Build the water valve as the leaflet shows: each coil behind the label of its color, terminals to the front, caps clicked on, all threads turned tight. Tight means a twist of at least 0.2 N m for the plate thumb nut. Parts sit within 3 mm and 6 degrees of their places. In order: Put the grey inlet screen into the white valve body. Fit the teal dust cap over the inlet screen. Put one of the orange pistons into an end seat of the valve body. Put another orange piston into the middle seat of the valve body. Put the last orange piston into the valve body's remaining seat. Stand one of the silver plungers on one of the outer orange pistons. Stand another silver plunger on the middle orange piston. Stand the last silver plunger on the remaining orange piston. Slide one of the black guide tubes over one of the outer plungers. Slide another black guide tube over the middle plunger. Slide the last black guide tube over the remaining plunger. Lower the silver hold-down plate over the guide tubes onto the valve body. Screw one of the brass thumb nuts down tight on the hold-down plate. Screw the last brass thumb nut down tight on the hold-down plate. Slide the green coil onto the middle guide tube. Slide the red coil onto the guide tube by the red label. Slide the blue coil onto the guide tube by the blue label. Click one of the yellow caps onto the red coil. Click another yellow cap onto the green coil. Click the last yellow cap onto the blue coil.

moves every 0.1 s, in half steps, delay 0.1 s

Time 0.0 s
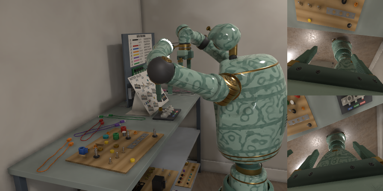C514 R558558588500600499551500586110e597519646 L523574527500600499551501586110e514532457

hold
B500499496
B502498485
B504496470
B505494456
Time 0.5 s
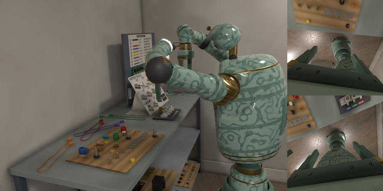C514 R559558591500600499554500584110e599519647 L523574531500600499553500585110e513532460

R501500504 B506493445
L502498500 B506492437
B507491431
B508490428
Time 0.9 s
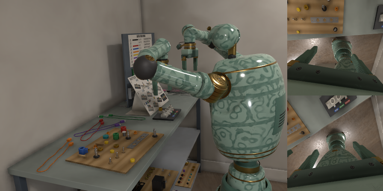C514 R570558606500600499568500574110e617519654 L523575554500600499567501574110e502532483

B508490430
B507491435
B506492443
B505494454
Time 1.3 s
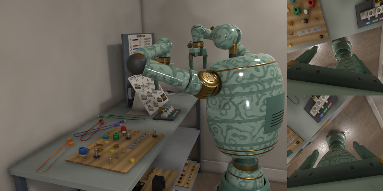C514 R585558622500600499581501558110e642519658 L529574580500600499581501559110e493532515

B503496467
L500500498 B502498482
hold
hold
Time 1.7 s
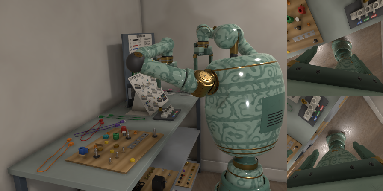C514 R593558627500600499586501551110e654519658 L533574590500600499586501552110e492532532

hold
hold
hold
R508500516500506500500 L489488495500498500500e514470477
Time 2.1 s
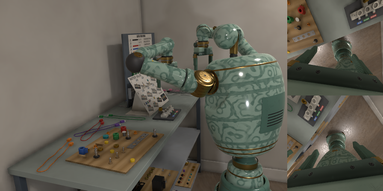C514 R592558627500600499586500551110e654519658 L533574589500600499586501552110e492532532

R518498535500514500500 L472478489500496500460e527446449
R530498555500522500500 L447482481502492500460e517476438
R538498565500526500500 L424498473500490500460e497522444
R543498570500528500500 L420532474500490500466e485552453
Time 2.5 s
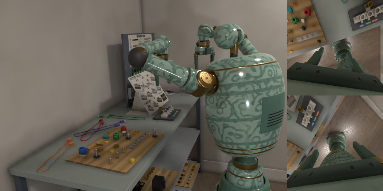C514 R597558636500600499592501540110e660520660 L524572586500600500583500555062e495526523

R547498569502530500500 L426558476500490502500
R552498564502530500500 L431568477500488502500
R557498563500530500500 L433570478500488502500
R560498560500530498500 L433572478500490502500
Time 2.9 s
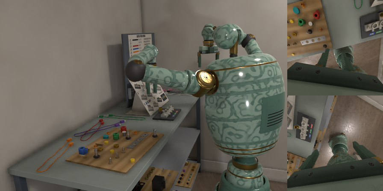C514 R608558650499600499598501519110e675522662 L508584581501600500578500562038e492539513

R561498556502528499500 L433572478500490502500
R557498545502524500500 L432572475501488502500
R549498535500520500500 L432572475501488502500
R536498523500516498500 L433572478500488502500
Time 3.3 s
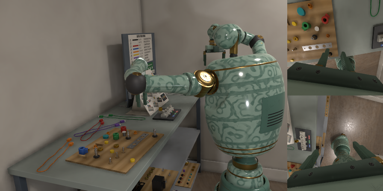C514 R621559661499600499600501499110e688525660 L494600577501600500573499568038e491551506

R521498515500510498500 L431568477500488502500
R511500507 L424552473501490502500
L418536472501490502500
L430528475500490502500
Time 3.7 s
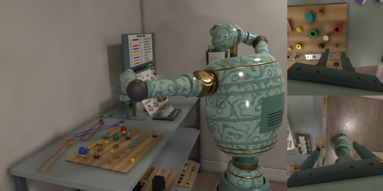C514 R625559664499600499600500493110e693526659 L478613571501600500568499574038e492558501

L449528481500492502500
L471526491
L491520496
L500510498
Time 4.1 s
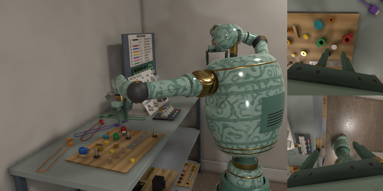C514 R625559664500600499600500493110e693526659 L469618569500600500564500576038e493560500

hold
L500500500
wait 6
R502498500
hold
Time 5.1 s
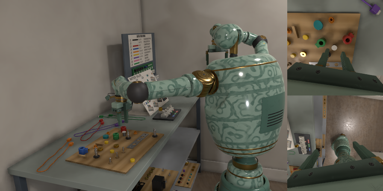C514 R625558664500600499600500493110e693526659 L469619568500600500564500577038e493560500

R502498499
hold
hold
L501518496
L499538494
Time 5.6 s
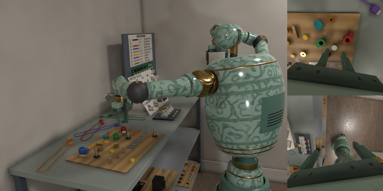C514 R625558664500600499600500493110e693526659 L469620568500600500564500577038e493560500

L499544494
L499540496
L500530498
L500518498
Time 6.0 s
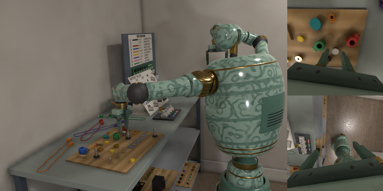C514 R625558664500600499600500493110e693526659 L469629567500600500564500577038e493561500

hold
L500500500
hold
L502500500500500500462
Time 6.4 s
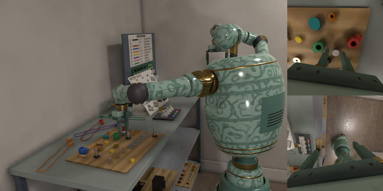C514 R625558664500600499600500493110e693526659 L469631567500600500564500577038e493561500

hold
hold
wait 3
L500482500
L500458500
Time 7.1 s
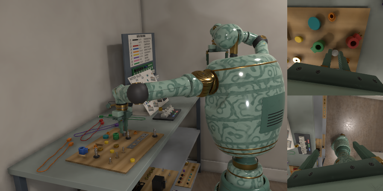C514 R625558664500600499600500493110e693526659 L469631567500600500564500577021e492561500

L505432503500498500500
L511418513
L529438542500494498500
L546470573499492498500
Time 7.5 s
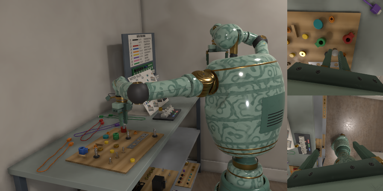C514 R625558664500600499600500493110e693526659 L470618569499600500564500577021e493560500

L555488587498492500500
L557492588500492500500
L557494586502492499500
L555496585502492499500
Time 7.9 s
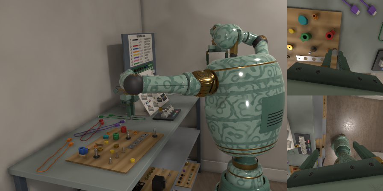C514 R625558664500600499600500493110e693526659 L481613586500600499559501581021e488553514

L555496585502492499500
L557496588502492499500e504468587
L557496588502492500500e508468593
L555494587502492500500e513478592
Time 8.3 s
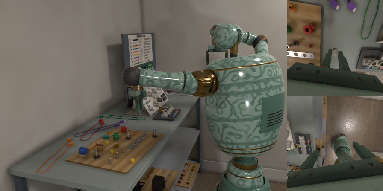C514 R625558664500600499600500493110e693526659 L493613605500600499554500584021e488547533

L557494586502492499500
L557496586500490498500
L555494587502490500500
L557494588502492500500
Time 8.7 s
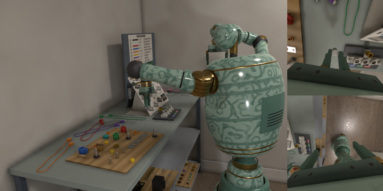C514 R625558664500600499600500493110e693526659 L505612623500600499548501588021e492542554

L557496588502492500500
L555496585502492499500
L555500585502492499500
L554504583502492500500
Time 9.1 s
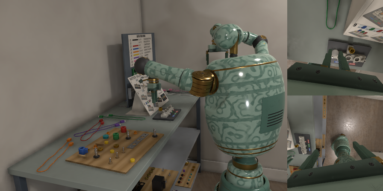C514 R625558664500600499600500493110e693526659 L517611642500600499542501591021e501541573

L540516563502494500500
L524526539502496500500
L508526516
L501520504502498500500
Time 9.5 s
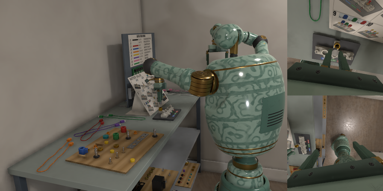C514 R625558664500600499600500493110e693526659 L526615656500600499538501593021e512545587

L500510500
hold
hold
hold
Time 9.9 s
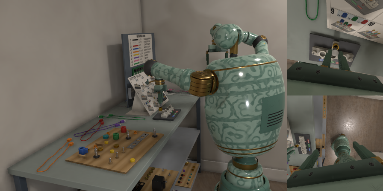C514 R625558664500600499600500493110e693526659 L526617657500600500537500593021e512547587

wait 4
L500500500500500498500
L500500500495500486500
L498500501489500477500
L498502501488500472500
L498502501488500472500
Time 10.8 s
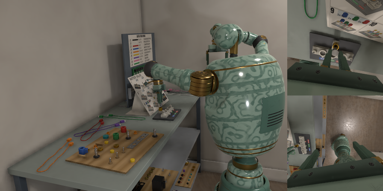C514 R625558664500600499600500493110e693526659 L526617657509600496537500593021e512549588

L498500501488500472500
L500504500491500479500e518536519
L500508498
L500510498e500518502
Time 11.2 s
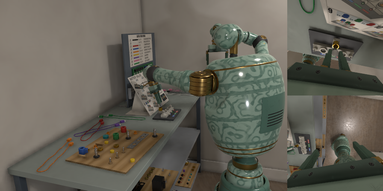C514 R625558664500600499600500493110e693526659 L526618658528595488537501593021e516557592

L500508500e498516500
L500510500e500514500
L500510500e500512500
L500510498e500512500
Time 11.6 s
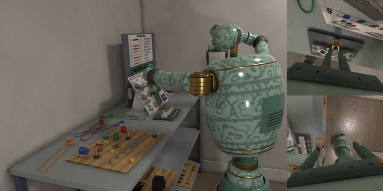C514 R625558664500600499600500493110e693526659 L526620658529595487537501593021e516560593

L500498498e500498500
hold
hold
hold
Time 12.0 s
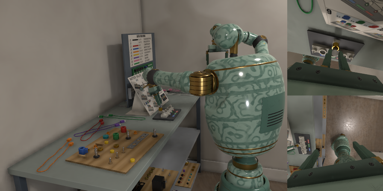C514 R625558664500600499600500493110e693526659 L525620658528595487537501593021e516560593

hold
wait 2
L502500499
L502502499
L502506499e498514500
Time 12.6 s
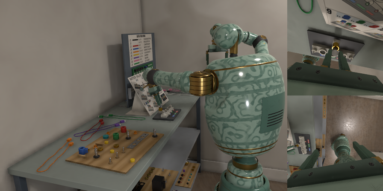C514 R625558664500600499600500493110e693526659 L526620657528595487537501593021e516560592

L502510499e498518500
L500498498e500494500
L500498498
hold
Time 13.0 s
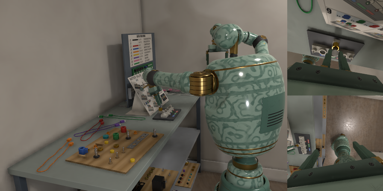C514 R625558664500600499600500493110e693526659 L526620658529595488537501593021e516561592

hold
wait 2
L500496498
L500494498
hold
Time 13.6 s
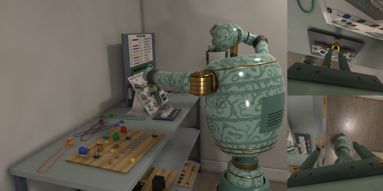C514 R625558664500600499600500493110e693526659 L526620657528595487537501593021e515560592

hold
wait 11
L502498499
hold
hold
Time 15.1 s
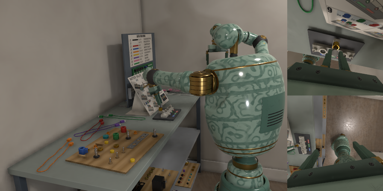C514 R625558664500600499600500493110e693526659 L526620657528595487537501593021e515560592

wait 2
L500502498e498512500
L500506498e498518500
L500508498e498516500
L500498498
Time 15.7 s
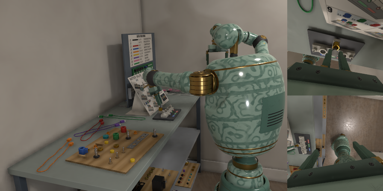C514 R625558664500600499600500493110e693526659 L526620657528595487537501593021e515562592

hold
hold
hold
hold
L500500500
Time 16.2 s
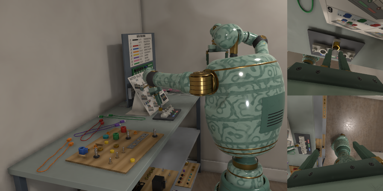C514 R625558664500600499600500493110e693526659 L526620657528595487537501593021e515563592

hold
L502500500
L502502500
L502506500
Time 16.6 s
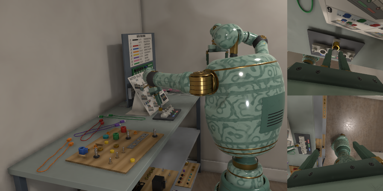C514 R625558664500600499600500493110e693526659 L526620657528595487537501593021e515563592

L500510500
L500498500
hold
hold
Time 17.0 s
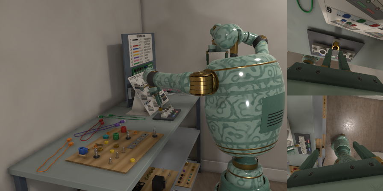C514 R625558664500600499600500493110e693526659 L526620658528595487537501593021e515563592

hold
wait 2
L500498500
L500494498
hold
